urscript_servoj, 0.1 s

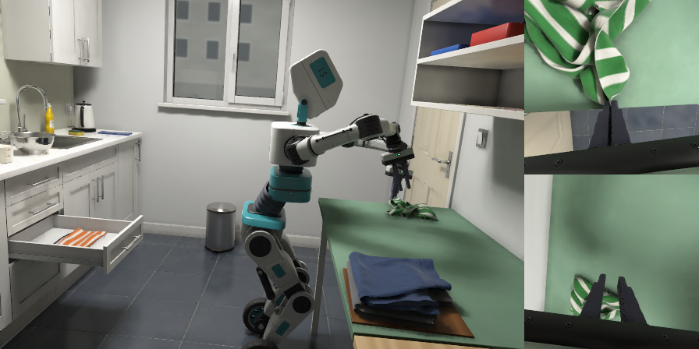R joints 120 34 -109 101 -84 75 -24, 530 -144 972, 34 0 -94, -94 1 -34, 24. L joints 92 19 -101 45 102 -89 -59, 600 206 830, -10 -1 -99, -99 -8 10, 2. Torso joints 285. Base. Camera -88 -1929 1353, 0 98 -20, 100 2 7
servoj([2.0964, 0.5930, -1.9064, 1.7712, -1.4740, 1.3137, -0.4238]) # right
rq_move(208) # right
servoj([1.6079, 0.3262, -1.7706, 0.7915, 1.7834, -1.5518, -1.0370]) # left
rq_move(251) # left
set_torso([0.285])
set_base([0.000, 0.000, 0.0000])

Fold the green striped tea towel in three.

rq_move(248) # left
set_base([0.000, 0.000, 0.0003])
